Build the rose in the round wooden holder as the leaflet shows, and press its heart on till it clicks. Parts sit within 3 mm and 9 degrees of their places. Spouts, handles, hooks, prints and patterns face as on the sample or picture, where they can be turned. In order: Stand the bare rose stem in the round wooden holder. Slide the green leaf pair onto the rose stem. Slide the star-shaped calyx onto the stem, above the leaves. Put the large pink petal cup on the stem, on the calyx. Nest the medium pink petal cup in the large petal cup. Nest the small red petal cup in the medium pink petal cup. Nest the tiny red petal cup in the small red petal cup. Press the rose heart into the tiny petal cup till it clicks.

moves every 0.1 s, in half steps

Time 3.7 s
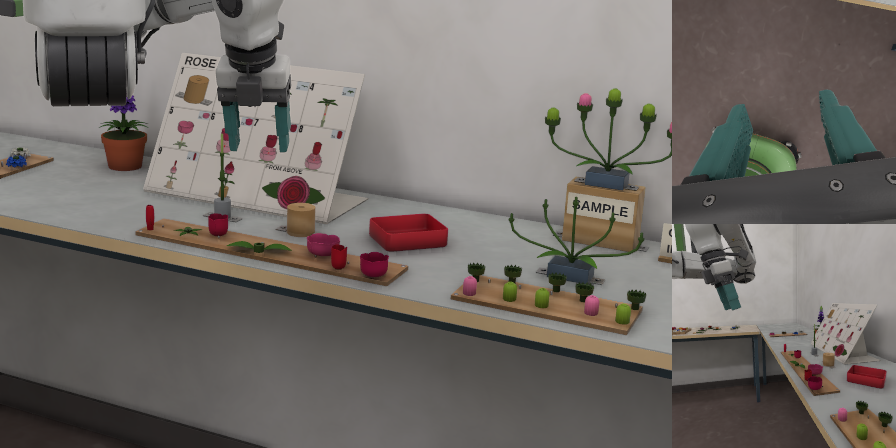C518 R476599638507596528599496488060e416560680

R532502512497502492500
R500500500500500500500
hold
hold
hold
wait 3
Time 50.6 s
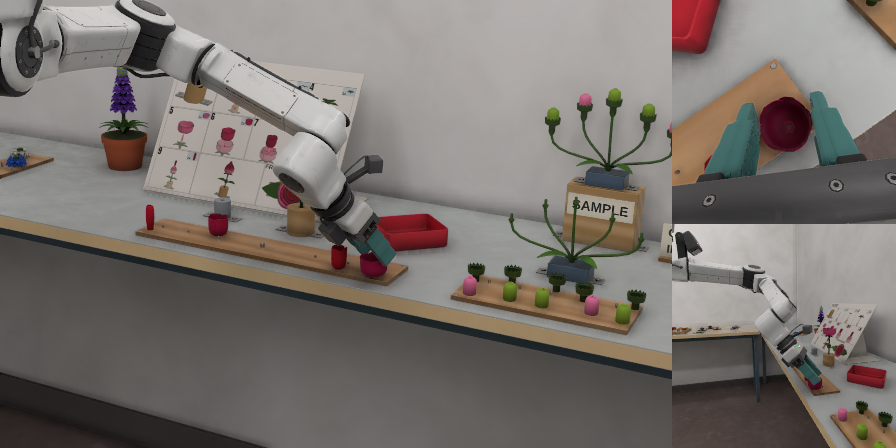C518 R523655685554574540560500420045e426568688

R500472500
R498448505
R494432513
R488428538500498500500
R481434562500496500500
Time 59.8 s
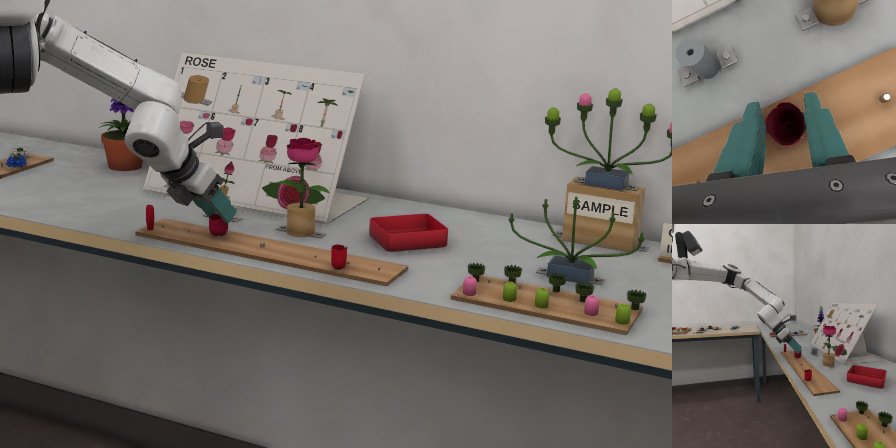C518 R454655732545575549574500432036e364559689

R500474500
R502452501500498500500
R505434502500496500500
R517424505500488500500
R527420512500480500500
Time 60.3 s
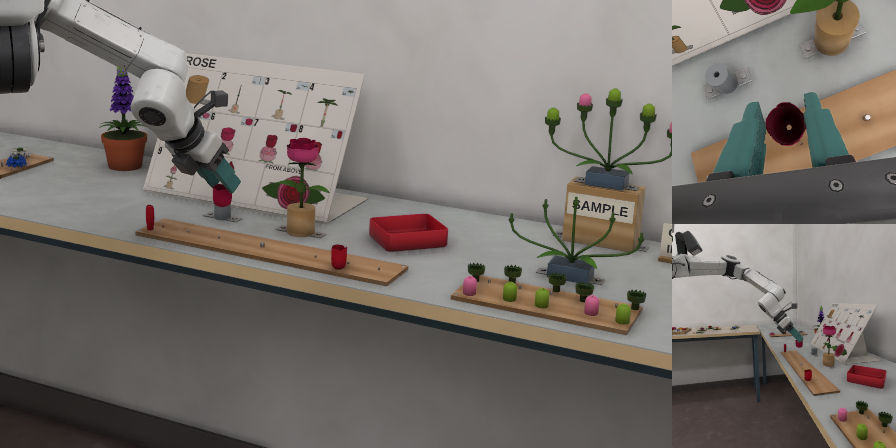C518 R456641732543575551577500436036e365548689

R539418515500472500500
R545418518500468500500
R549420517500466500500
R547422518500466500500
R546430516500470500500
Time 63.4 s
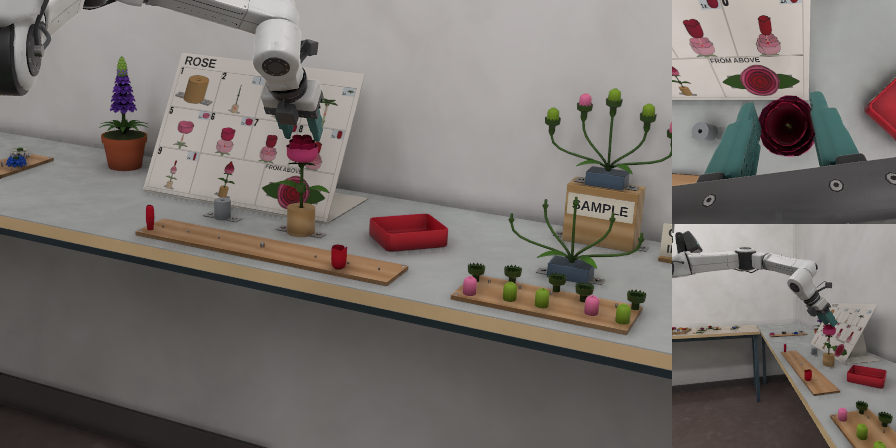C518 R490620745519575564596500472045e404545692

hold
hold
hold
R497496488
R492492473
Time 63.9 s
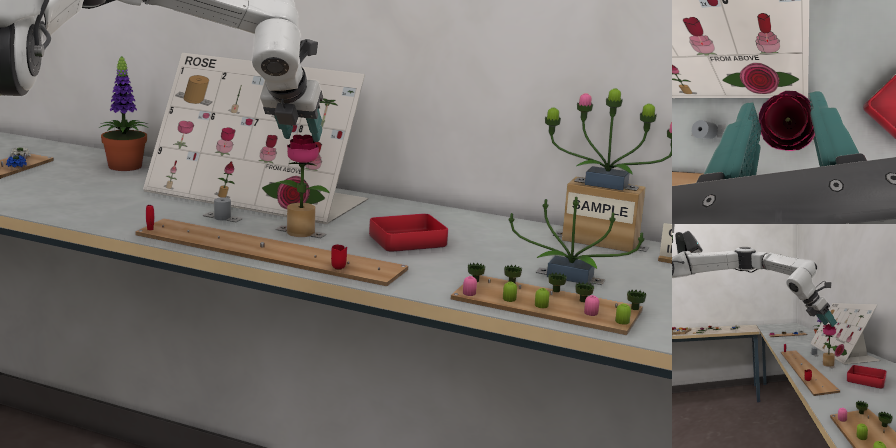C518 R490620744519575564596500471045e403544692

R486486452e486472496
R484486432500502500490e483466495
R499504419500512500500e488480497
R518526414499524502500
R534544419499532502500
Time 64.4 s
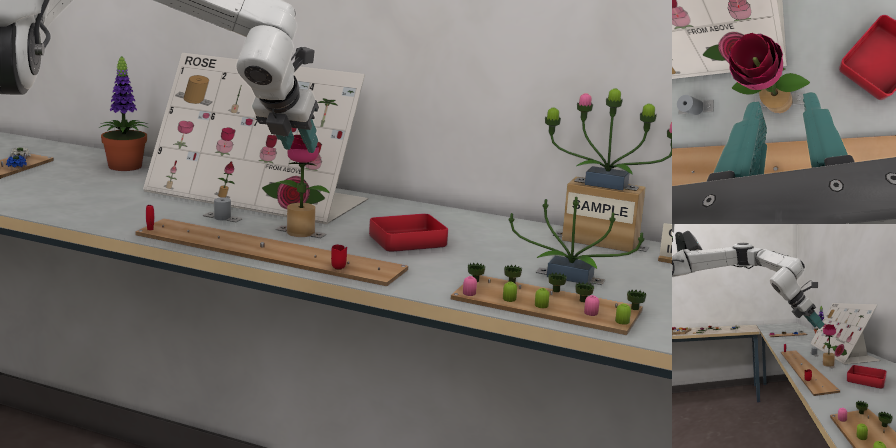C518 R490621724527575561592500460035e401539691

R542552425498534499500
R545556428498536499500
R544554430500536500500e525530502
R545554428500536500500e530530500
R545554428500534500500
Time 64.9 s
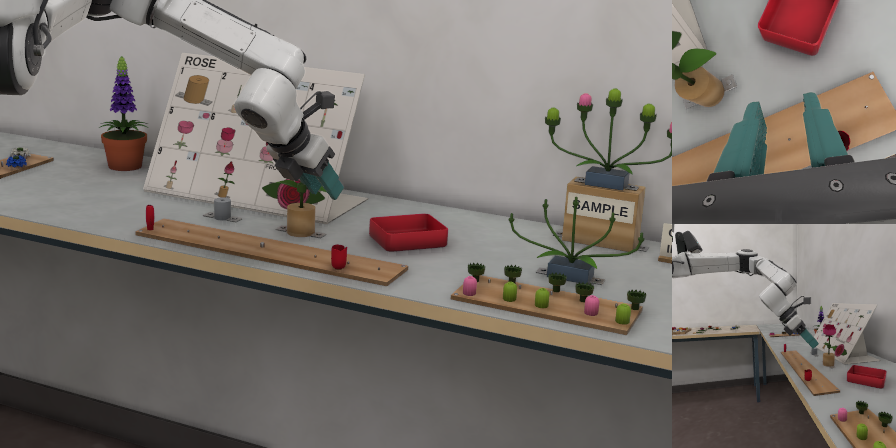C518 R502636704545575549573500432035e406548692

R538554434500530500500
R532548442500526500500
R521536457500516500500
R510524476
R505512489
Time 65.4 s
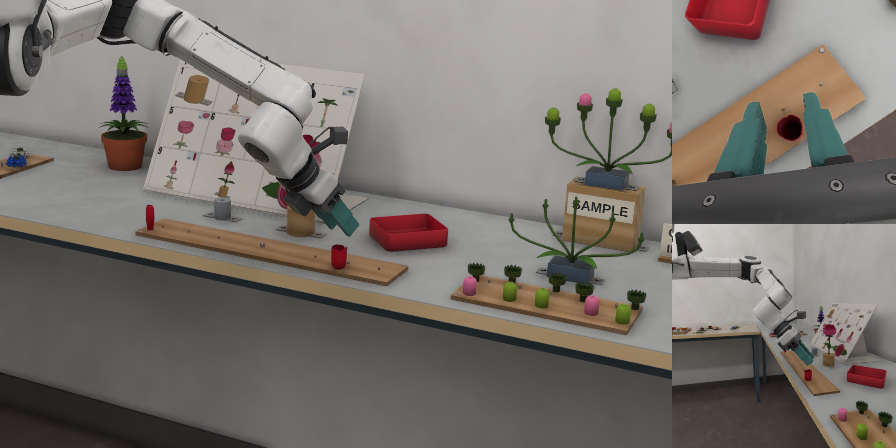C518 R509647692552575541562500422035e413556692

hold
hold
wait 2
R498500499500496500500
R497504501500492500500
R499508502500486500500
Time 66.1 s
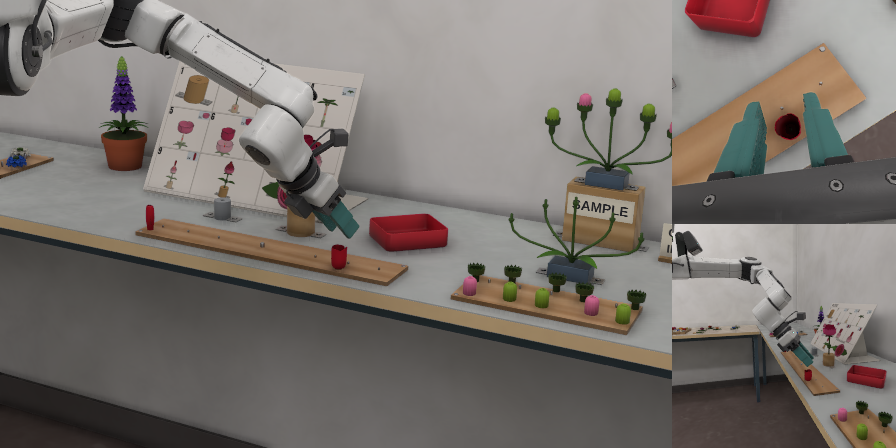C518 R508647692551575543564500423035e413558692

R499510502500480500500
R499514502500474500500
R497514503500472500500
R497514501500476500500
R497512501500482500500
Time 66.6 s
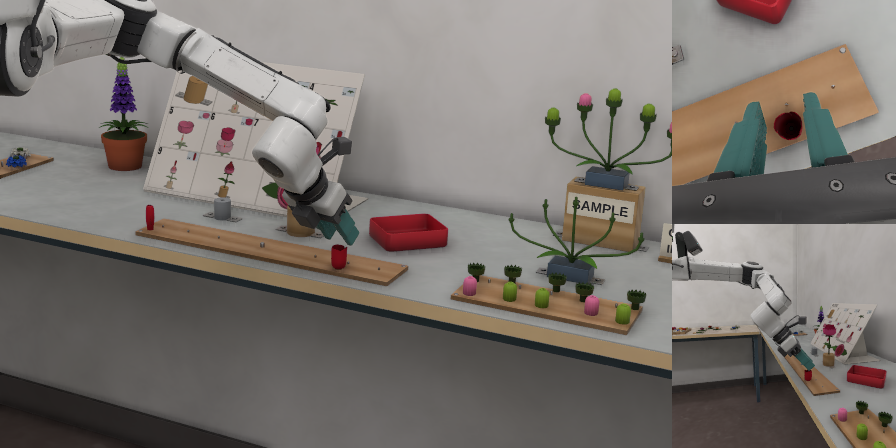C518 R508651693540575553579500439035e419564690

R500514500500490500500
R499516502
R500510500
hold
R501500498500498500500
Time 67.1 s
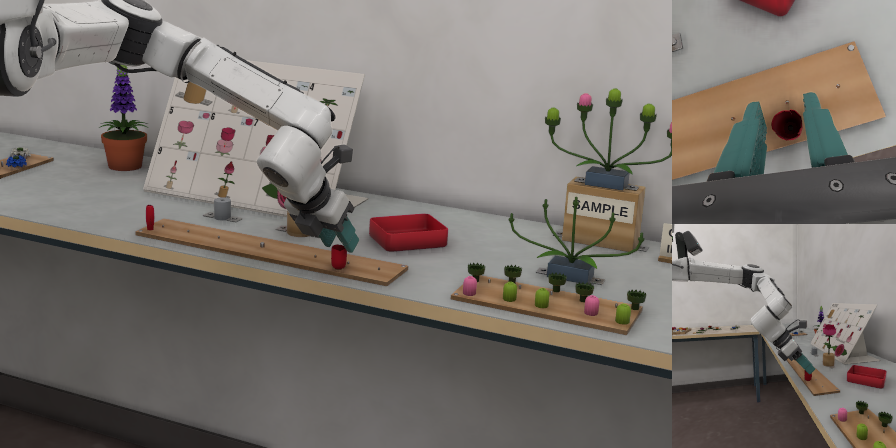C518 R508654693538575554582500443035e420567690

R500500500500498500497
hold
hold
hold
R501498498500500500497
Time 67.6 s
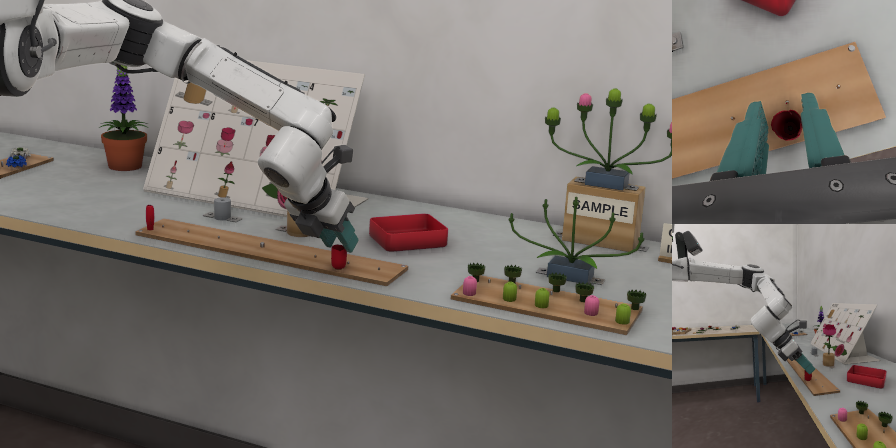C518 R508654693537575555583500444032e420567690

hold
R500500500500500500497
hold
R498500499
hold
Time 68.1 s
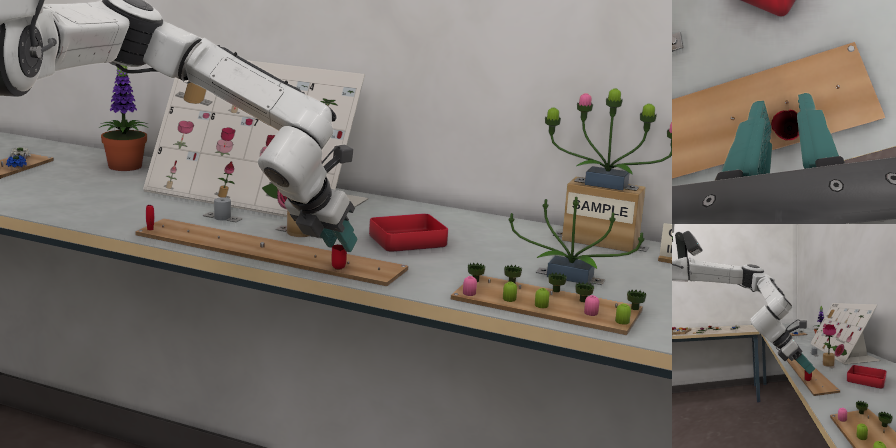C518 R508654693537575555583500444027e420567690

hold
hold
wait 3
R500488500
R500470500
R498446505500502500500
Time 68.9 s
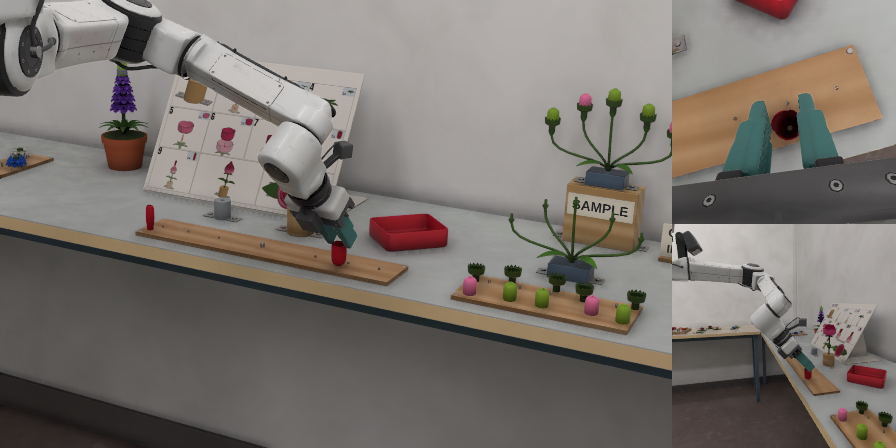C518 R508652693537575555583500444026e420565690

R492428514e480442506
R480424535500506500500
R470426552500510500500
R461432568500512500500
R460434572500514500500
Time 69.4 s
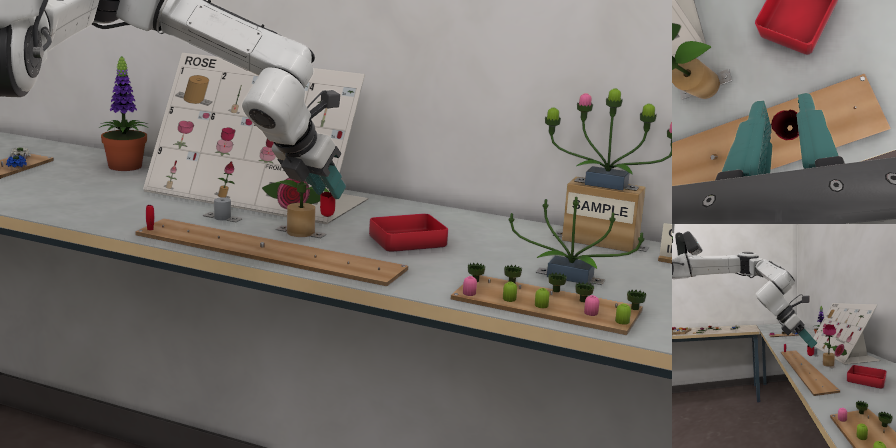C518 R502632704541575552579500438026e407549692

R456436575500514500500
R456436575500514500500e426444494
R456438575500514500500
R458438575500512500500
R463444573500512500500
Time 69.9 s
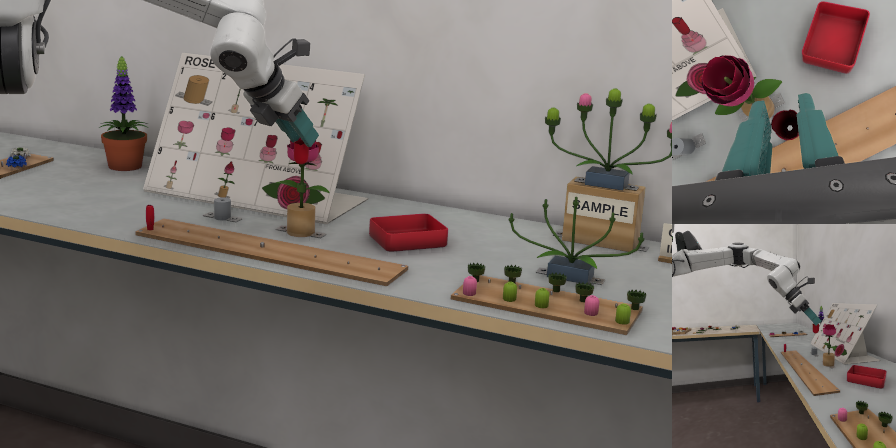C518 R490615724547575547570500429026e387536691

R471452566501510498500
R484470552501506498500
R498488534
R503496517
hold
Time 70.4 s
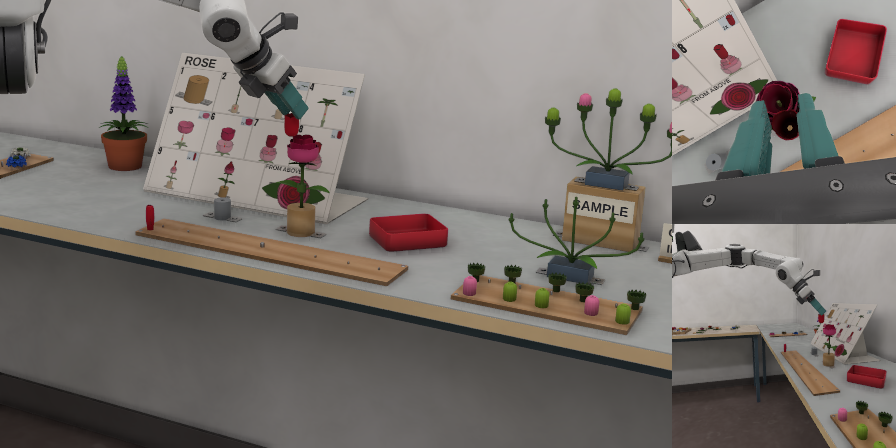C518 R486608736550574544567500425026e382537690

hold
hold
R507502510
R514502524
R520504533e525518507
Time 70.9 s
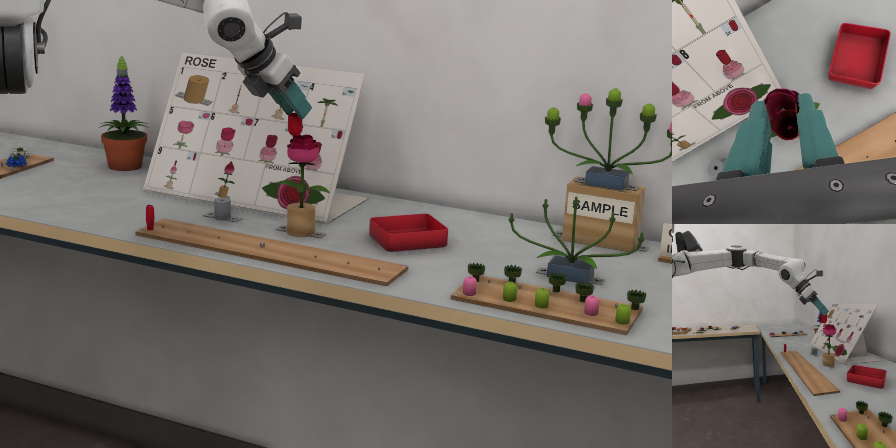C518 R488608740550574544567500426026e383539691

R523506536e530518507
R517514525
R508522512
R502520505
R500518500
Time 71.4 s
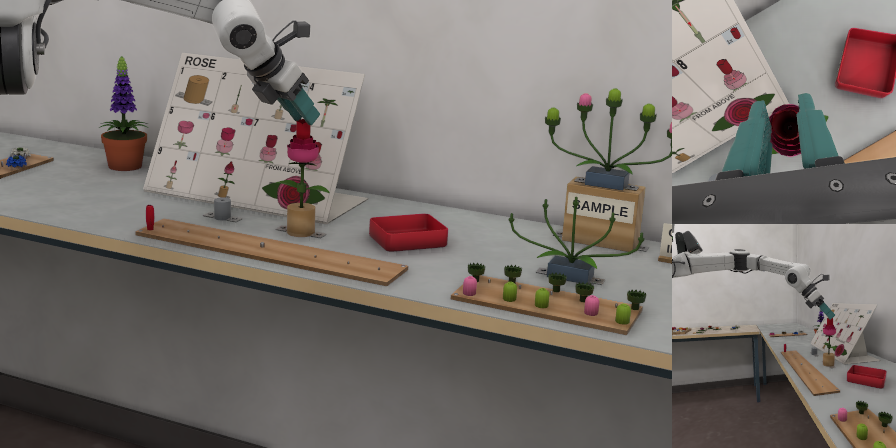C518 R491613745550574544567500425026e388544692

R498516499
R500516500
R500518500
R499518497500500500509
R499512497
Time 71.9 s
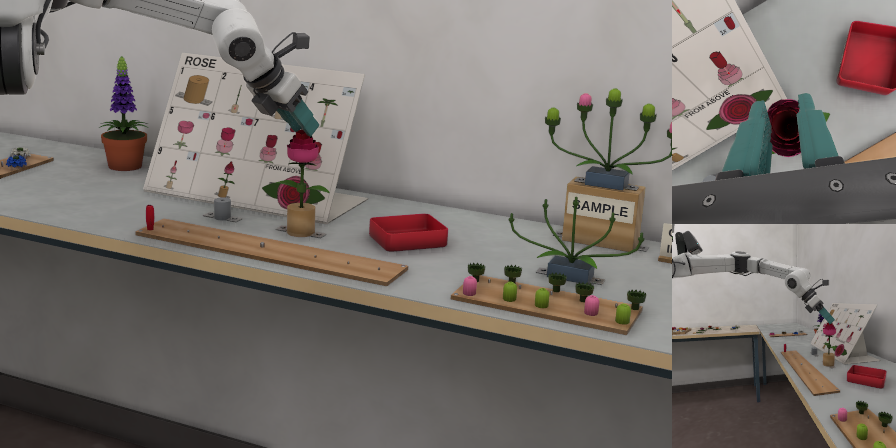C518 R491618744550574544567500425026e388546693

hold
hold
hold
hold
hold
hold
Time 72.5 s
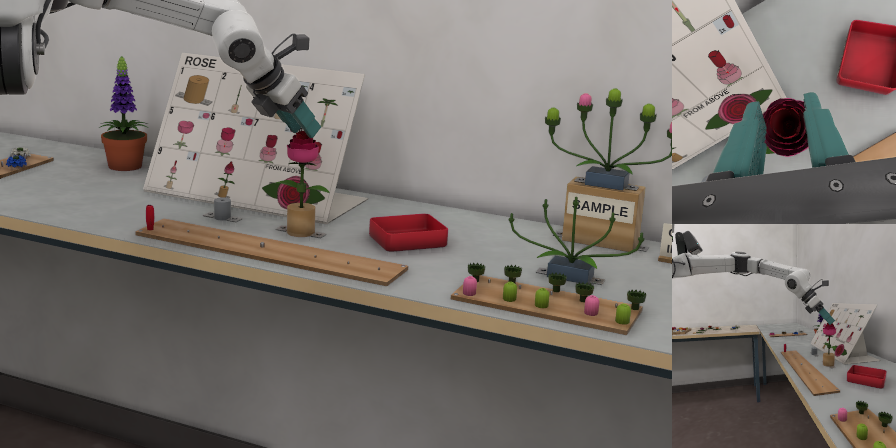C518 R491618744550574544567500425035e388547693

R492496492
R481492483
R462488468e465466491
R445486456500498500489
R425498462500490500500
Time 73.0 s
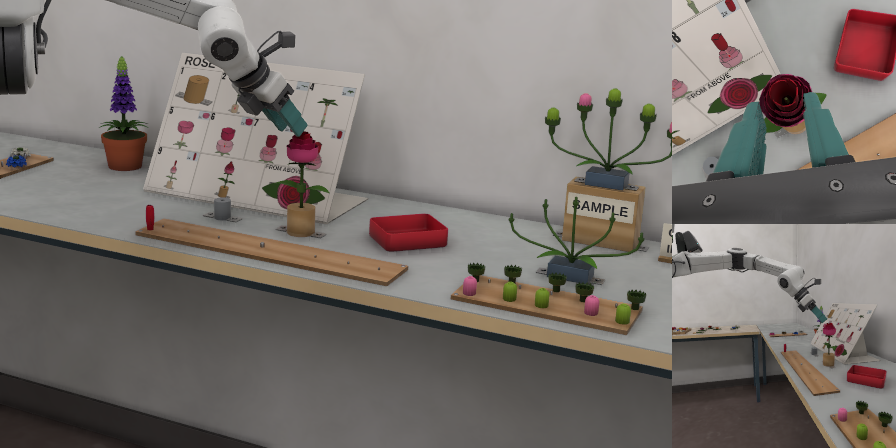C518 R485616739550574545567500426035e381540691

R410518476499482502500
R406534491497474501500
R406544500497470501500
R406550505499468502500
R405548506499468502500
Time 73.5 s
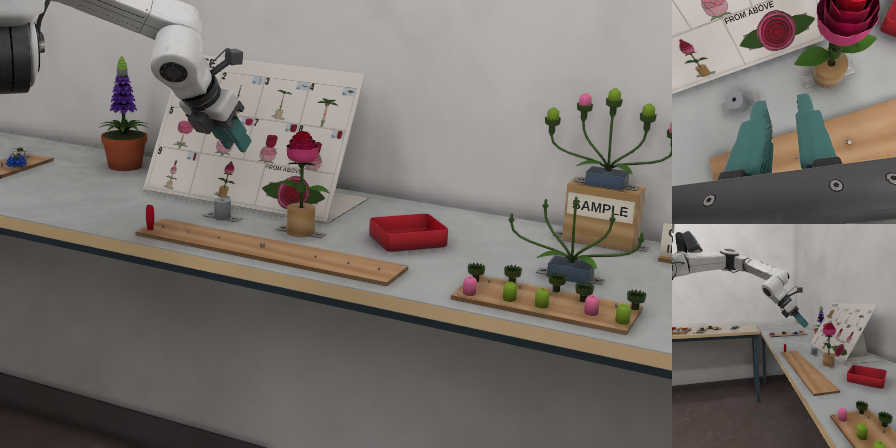C518 R459625735538575555583500444024e366541688

R405548506500468500500
R405548506500468500500e453530488
R406550505499468502500e455530487
R406548505499470502500e456534485
R413548503499474502500e464526486
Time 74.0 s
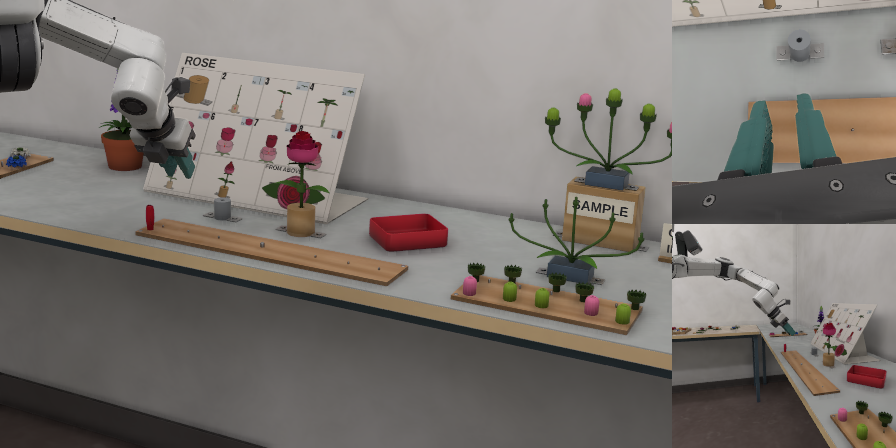C518 R433638737520575563595500470024e353550684

R428542501500480500500e488498493
R452532501500488500500e499490497
R474522499e500496500
R489510500e502496501
R496504498
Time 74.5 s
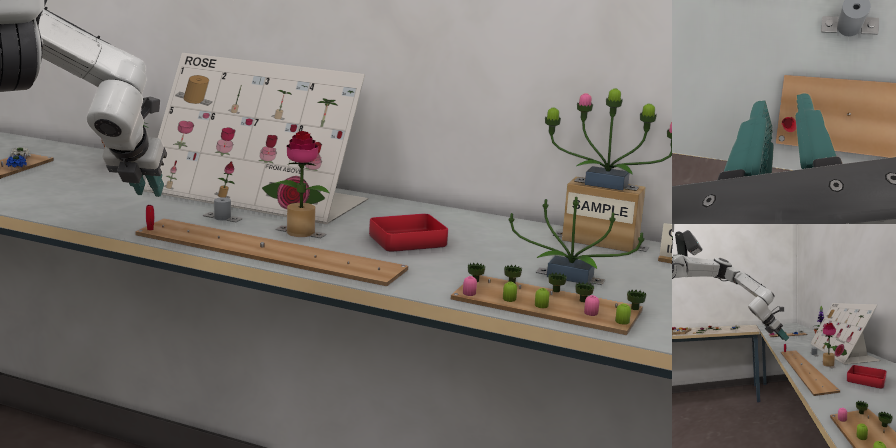C518 R421646737514575564598500480024e350549683

hold
hold
hold
hold
R502506501
R501514503
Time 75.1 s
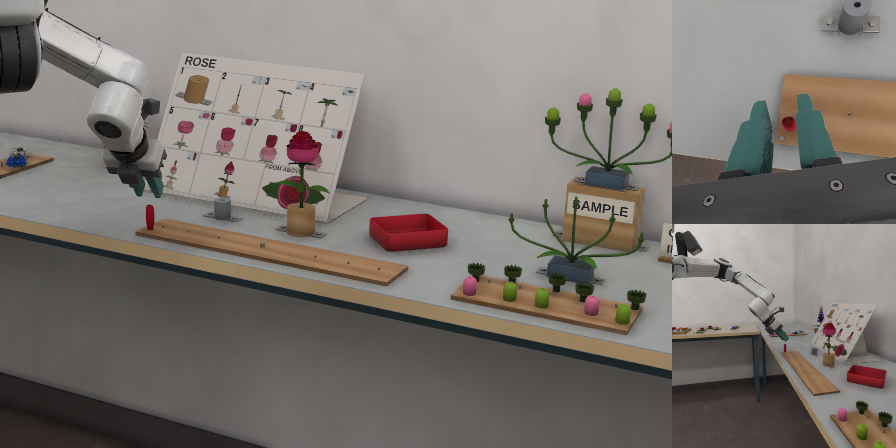C518 R421647737514575564598500480024e351550683

R501524503
R501528503
R501524503
R499516502
R500508500
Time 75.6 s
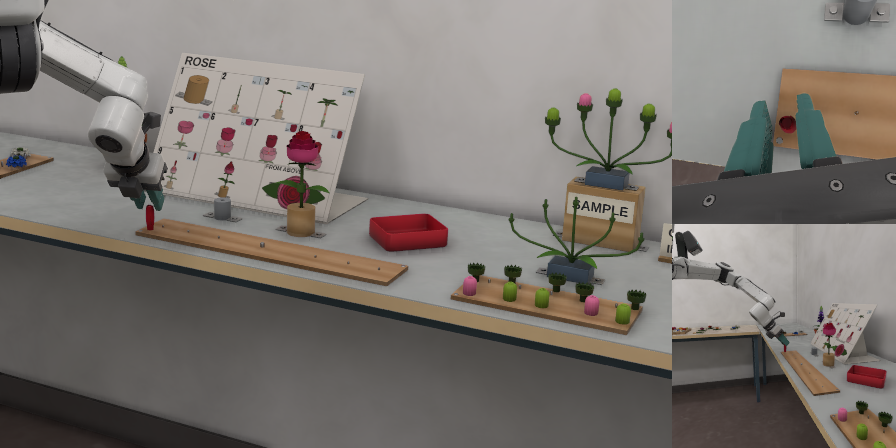C518 R421653738514575564598500480024e351555684

hold
hold
R501498498500500500493
hold
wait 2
R500500500500500500493
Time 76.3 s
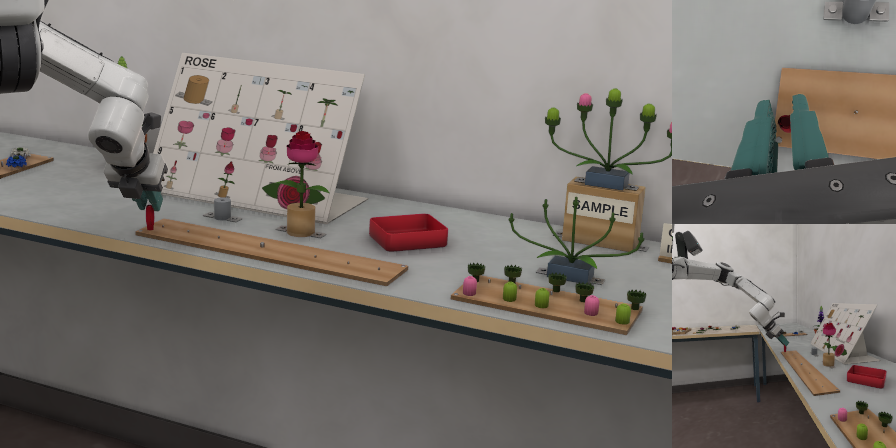C518 R421653738514575564598500480017e351555684

hold
R500500500500500500495
hold
R500500500500500500495
R500500500500500500504
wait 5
R500488500500500500490
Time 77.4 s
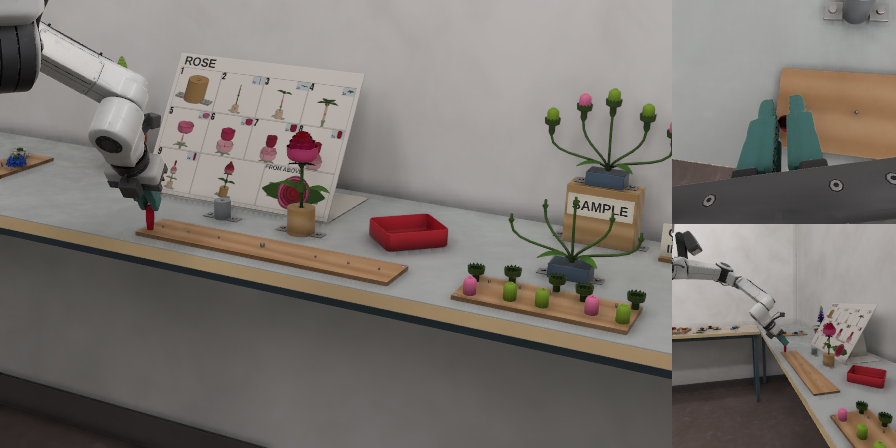C518 R421653738514575564598500479012e351555684

R500472500
R504450502
R514434502
R537428505500504500500
R562430508500506500500
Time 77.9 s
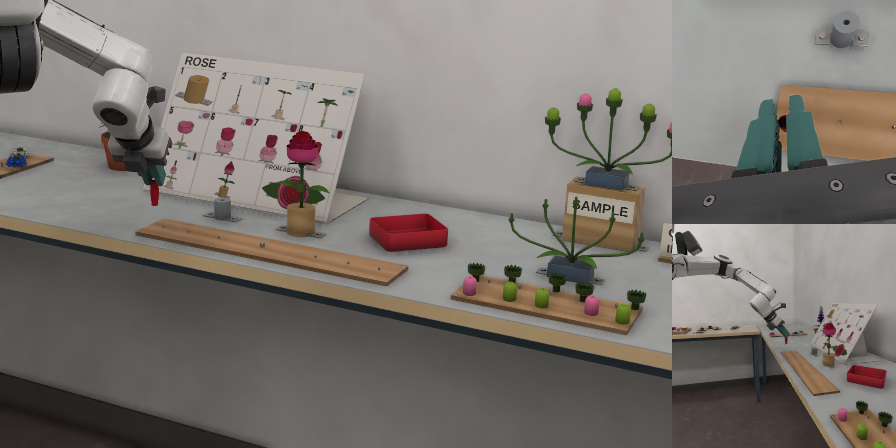C518 R425639739514575564598500478012e353545683

R578438511499506502500
R585442511500506500500
R588444513500506500500
R588444513500508500500
R589446511500508500500e563476510
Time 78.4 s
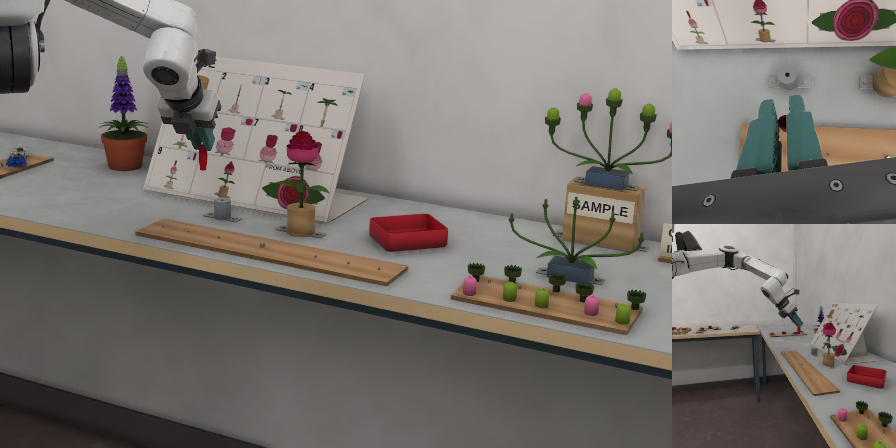C518 R448624742518576563596500473012e368536687

R588444513501506498500e564476509
R589444511501506498500
R587444512502508501500
R581450510502506501500
R573458508500504500500
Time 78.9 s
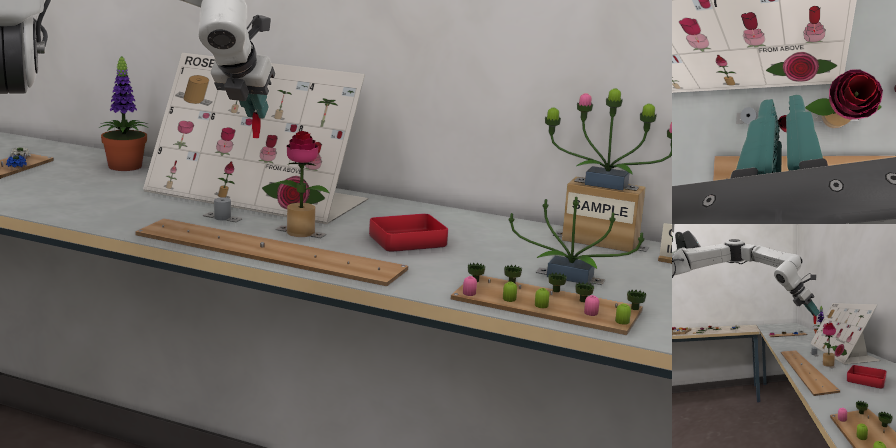C518 R471609745522575562594500467012e385532689

R554474506
R534488502501502498500
R516494498
R504496500
hold
